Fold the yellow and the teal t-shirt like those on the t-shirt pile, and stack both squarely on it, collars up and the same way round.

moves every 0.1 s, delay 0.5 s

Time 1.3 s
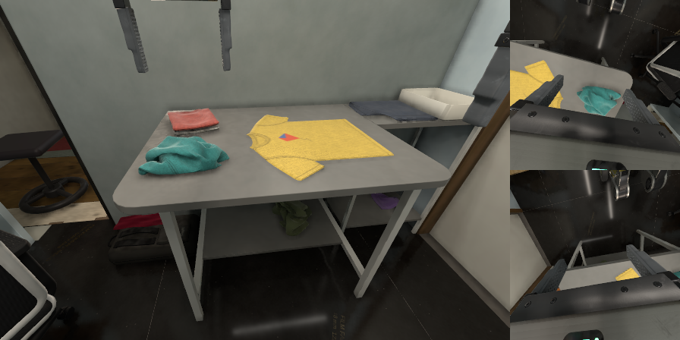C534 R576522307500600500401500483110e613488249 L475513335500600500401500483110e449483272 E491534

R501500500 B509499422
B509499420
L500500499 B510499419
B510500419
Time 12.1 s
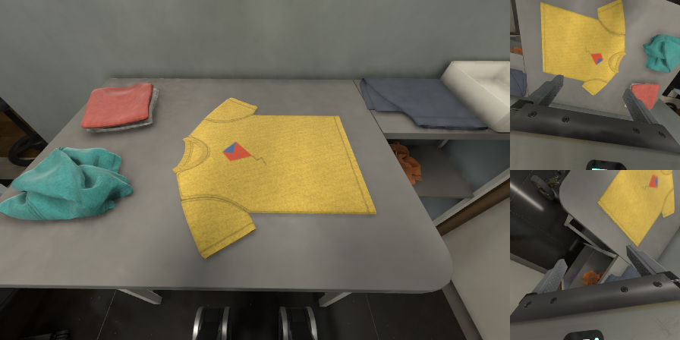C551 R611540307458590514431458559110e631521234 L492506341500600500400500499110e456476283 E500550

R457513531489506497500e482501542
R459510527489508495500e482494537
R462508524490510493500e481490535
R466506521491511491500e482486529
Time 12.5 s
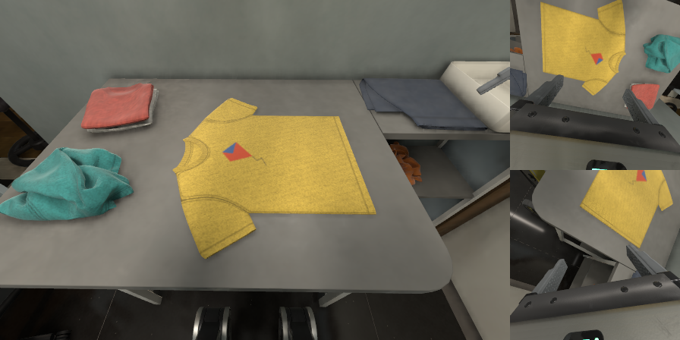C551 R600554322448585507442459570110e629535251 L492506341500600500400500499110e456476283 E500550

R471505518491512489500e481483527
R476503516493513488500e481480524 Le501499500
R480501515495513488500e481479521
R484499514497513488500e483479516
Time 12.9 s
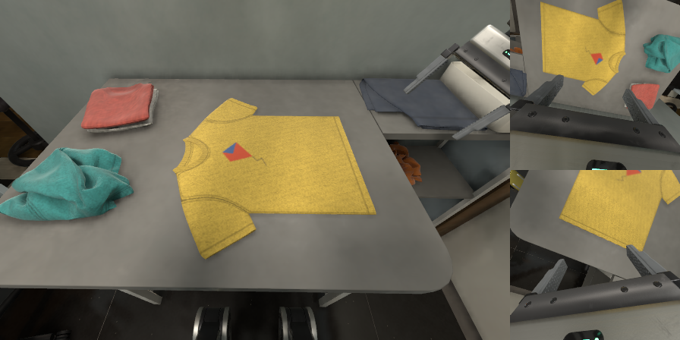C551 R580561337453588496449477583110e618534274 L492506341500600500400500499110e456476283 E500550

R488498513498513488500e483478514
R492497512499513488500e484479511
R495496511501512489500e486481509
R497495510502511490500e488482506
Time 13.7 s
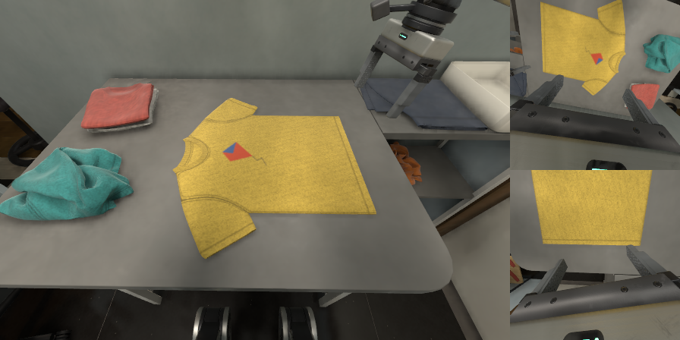C551 R562562350484599494482503598110e603517290 L492506341500600500400500499110e457476283 E500550

R501497502501503497500e496494501
R500499501
hold
hold
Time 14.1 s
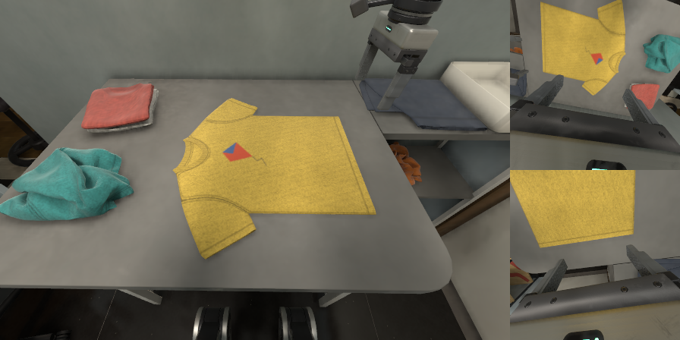C551 R562560353495600498495501600110e599512291 L492506341500600500400500499110e456476283 E500550

hold
R500502501 L497505502500497500500
R500503501500500500495 L494510504500493500495
R500505502 L492514506500490500500e486502505
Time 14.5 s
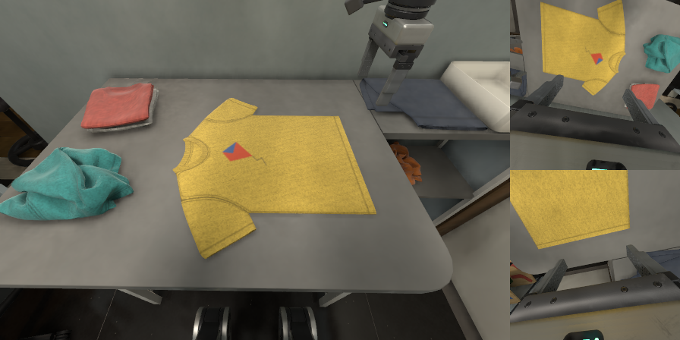C551 R562559355500600500500500600110e597509292 L492506341500600500400500499110e457476283 E500550

R499506502500500500491 L491517507500488500491e483504507
R499508503 L489521509500486500500e484504506
R499508503500500500496 L487523509500484500496e485505505
R499508503 L488523509500483500500e486506505
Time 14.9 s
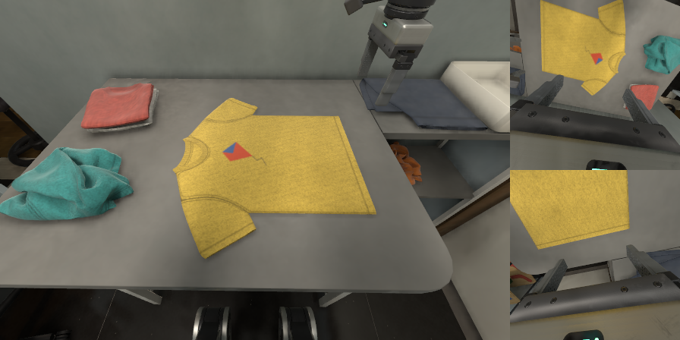C551 R562559355500600500500500600109e597509292 L491508342500600500400500494109e455476283 E500550

R499508503500500500495 L488522509500484500495e487507506
R499508503 L488522509500484500500e486508507
R499508502500500500496 L488522508500484500496e486509508
R499508502 L490522508500484500500e489508506
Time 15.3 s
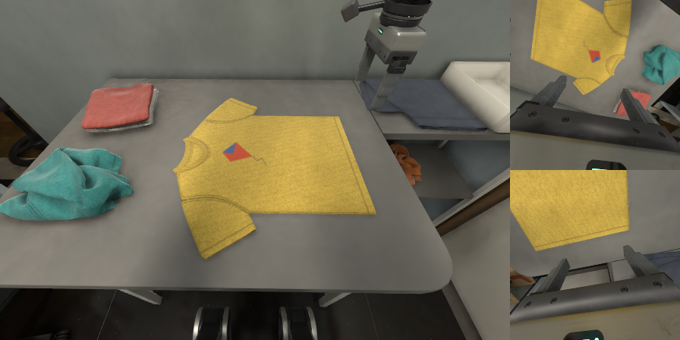C551 R562563356500600500500500600096e596511293 L486517345500600500404500473096e448478286 E500550

R500508503500500500496 L490522508500484500496e490509506
R500507503 L490521508500483500500e489511507
R499507503500500500495 L490521508500483500495e488512507
R499508502 L490521507500484500500e491510506
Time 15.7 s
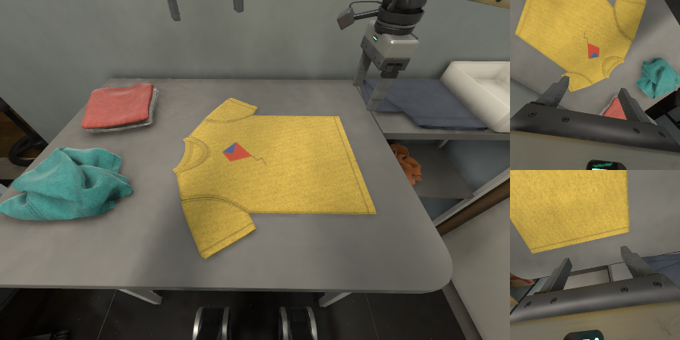C551 R561566357500600500500500600087e596512294 L482526349500600500412500453087e444480288 E500550

R500508502500500500496 L491520507500484500496
R500508502 L492520506500484500500
R499507503500500500495 L492520506501484500495e491511506
R499508502 L492520506500484500500
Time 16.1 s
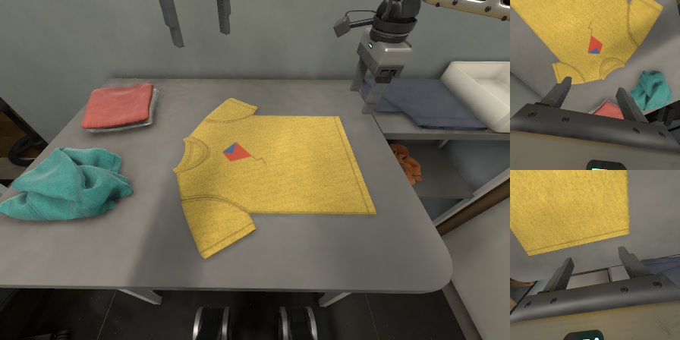C551 R561569358500600500500500600078e595513295 L477535352500600500427500432078e439485291 E500550

R499508502500500500496 L493520506500484500496
R499508502 L493519506500484500500
R499507502500500500495 L494519505500484500495e494512505
R500507502 L494519505500483500500e494513505
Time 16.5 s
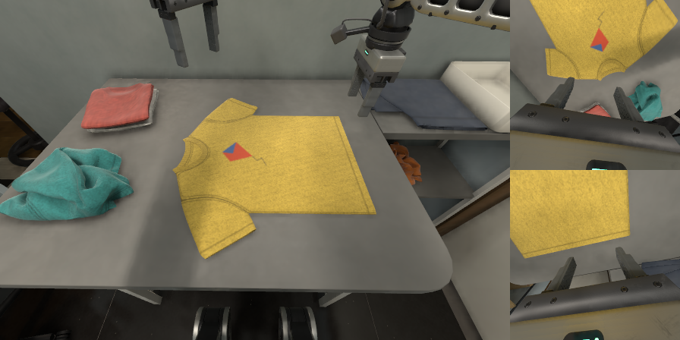C551 R561573360500600500500500600069e594515296 L473546355500600500448500414069e434490294 E500550

R500507502500500500496 L495519505500483500496
R499508502 L495518504500484500500
R499508502 L496520504500485500500
R499511502 L495528505500490500500
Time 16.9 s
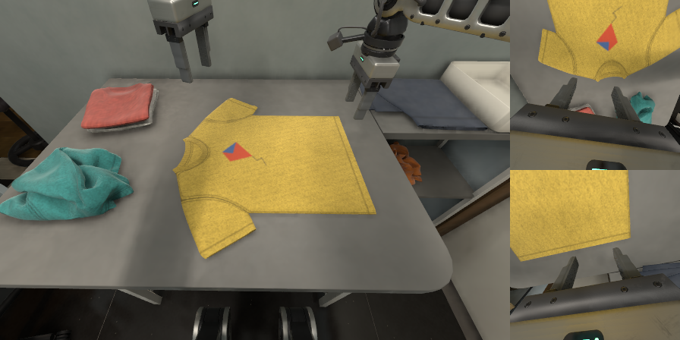C551 R560576360500600500500500600060e593517296 L470554358500600500471500404060e432495297 E500550

R499515503 L494535506500495500500
R499518504 L493540507e493527508
R499518504 L493542507e494531509
R499518503 L495540506
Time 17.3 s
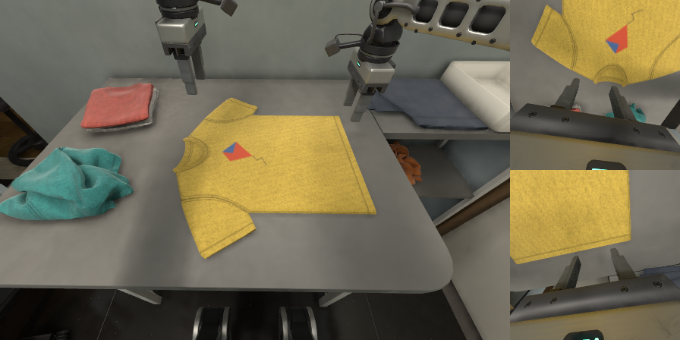C551 R560579361500600500500500600056e592519297 L468563360500600500495500400056e431499298 E500550

R499516502 L497535504
R499513501 L498527503
R500510501 L499520501
R500505501 L500511500
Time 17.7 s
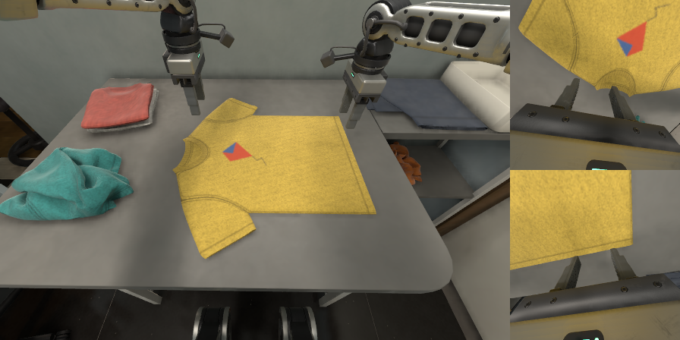C551 R560586363500600500500500600056e591521298 L465578362500600499500499400056e430506301 E500550

R500502500 L500504500
R500500500
hold
hold
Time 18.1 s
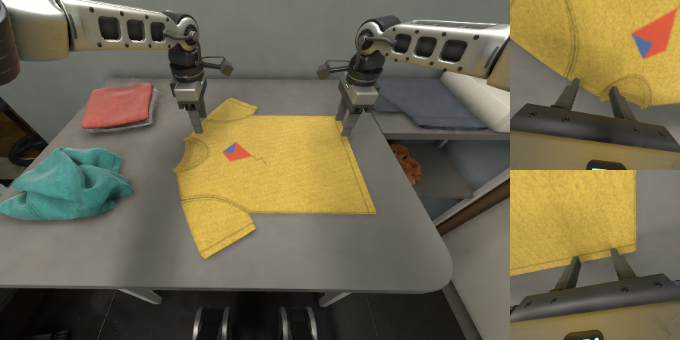C551 R559592363500600500500500600056e590525299 L464592364500600499500499400056e430516303 E500550

R500502501 L500502501
R500504502 L500504502
R500506503 L500505503
R500505503 L500505503
R500504502 L500505502
R500504501 L500504501
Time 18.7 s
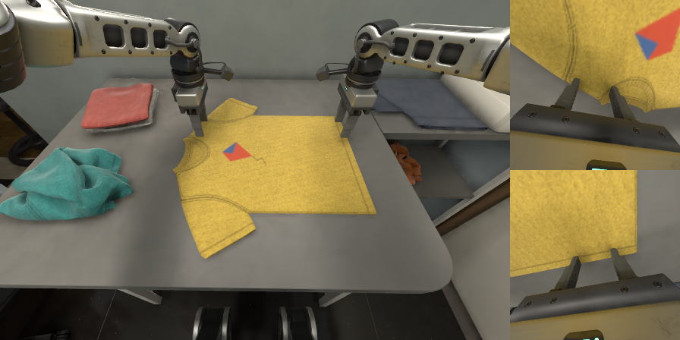C551 R560593364500600500500500600056e589526299 L464594364500600500500500400056e431518304 E500550

R500504500 L500503500
R500504500 L500503500
R500503500 L500504500
R500503500500500500497 L500504500
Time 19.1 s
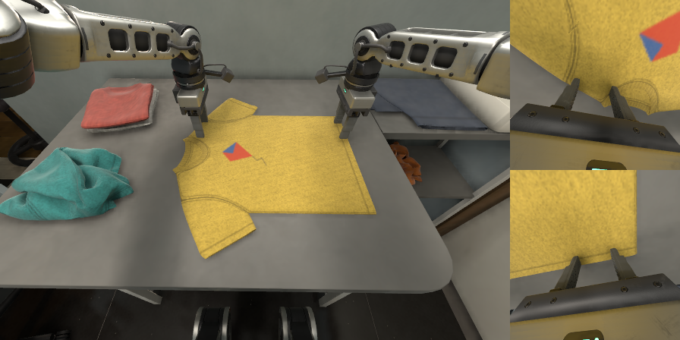C551 R560596365500600500500500600056e588527300 L464596365500600500500500400056e432520304 E500550

R500504500 L500503500500500500497
R500504500 L500504500
R500500500 L500500500
L500500500
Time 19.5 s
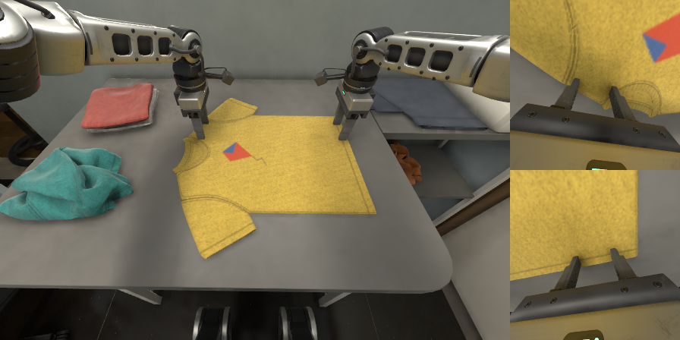C551 R560597365500600500500500600056e587528300 L464597365500600500500500400056e432520304 E500550

R500501500
R500501500500500500503
L500501500500500500503
hold
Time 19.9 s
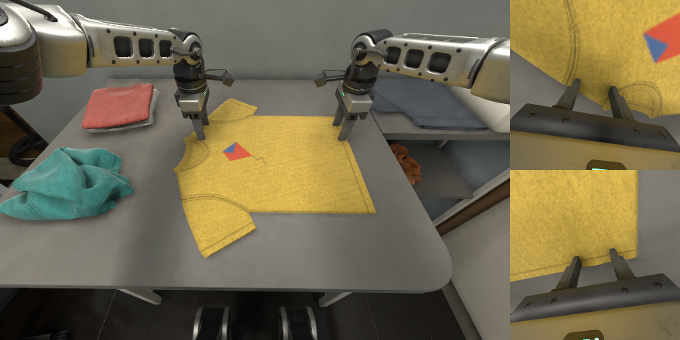C551 R560598365500600500500500600053e587528301 L464598365500600500500500400053e432521305 E500550

R500501500500500500497 L500501500500500500497
hold
R500502500
R500503500 L500502500
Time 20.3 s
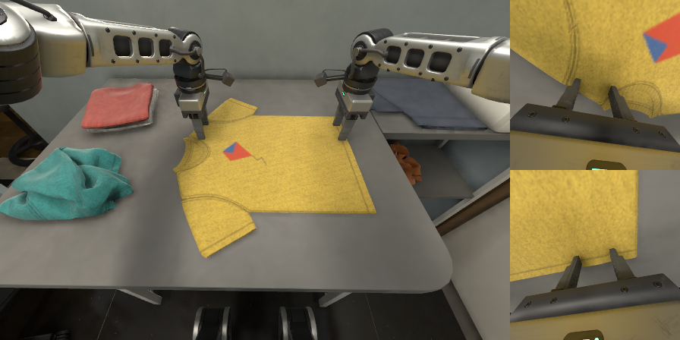C551 R560597365500600500500500600056e587528300 L464598365500600500500500400054e432521304 E500550

hold
R500504500500500500496 L500502500500500501496
hold
L500502500500500500500
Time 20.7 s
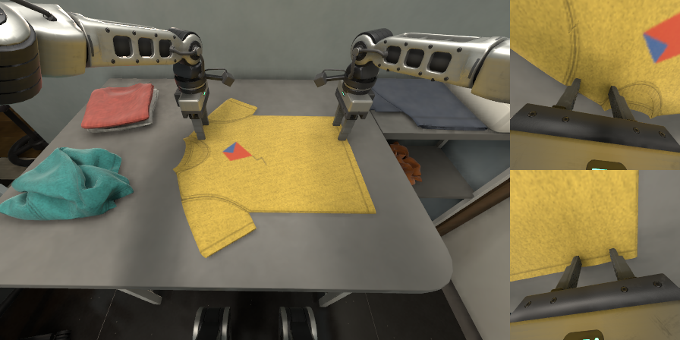C551 R560598365500600500500500600053e587528300 L464598365500600500500500400053e432521304 E500550

hold
R500504500500500500494 L500502500500500500494
L500503500
hold
hold
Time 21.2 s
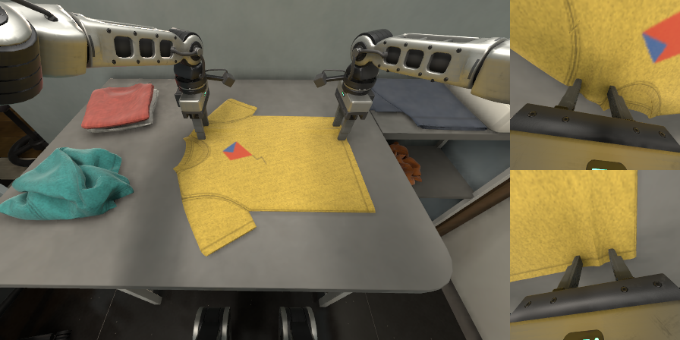C551 R559598365500600500500500600049e587528300 L464598365500600500500500400049e432521305 E500550

R500505500
hold
hold
hold
hold
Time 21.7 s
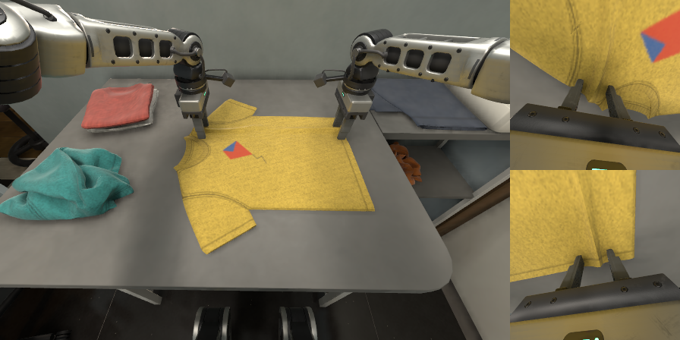C551 R559598365500600500500500600043e588528301 L464598365500600500500500400043e432521305 E500550

hold
hold
hold
hold
hold
L500504500
hold
hold
L500503500
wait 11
L500504501
hold
L500503500
hold
hold
hold
hold
hold
hold
L500504500
hold
hold
hold
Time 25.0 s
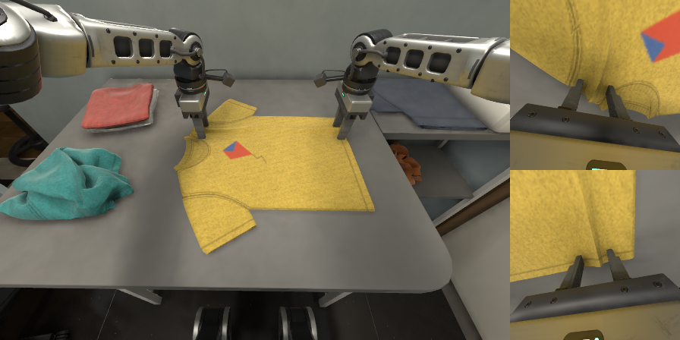C551 R559598365500600500500500600043e587528301 L464598365500600500500500400043e432521305 E500550

hold
hold
L500503500
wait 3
L500504500
hold
R500505500500500501493 L500503500500500500494
hold
R501505499499500500500 L499504501
hold
hold
L500503500
hold
R501504500
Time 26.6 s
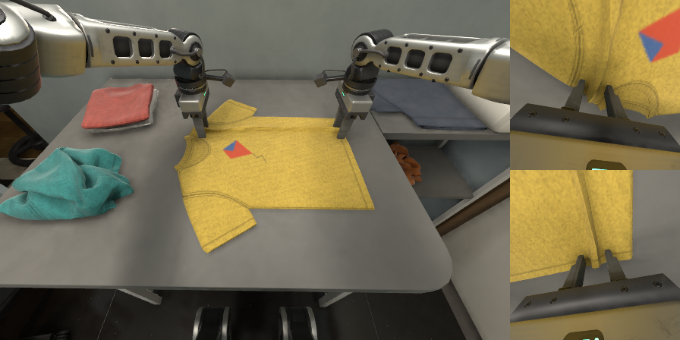C551 R559598365500600500500500600036e588528300 L464598365500600500500500400037e432521305 E500550

hold
hold
hold
hold
hold
hold
L500504500
hold
hold
L500503500
hold
hold
hold
hold
hold
hold
hold
L500504500
hold
L500503500
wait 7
L500504500
hold
L500503500
hold
hold
hold
hold
hold
hold
L500504500
hold
L500503500
hold
hold
hold
R501504500500500500494 L500504500500500500494
hold
L500503500
hold
hold
hold
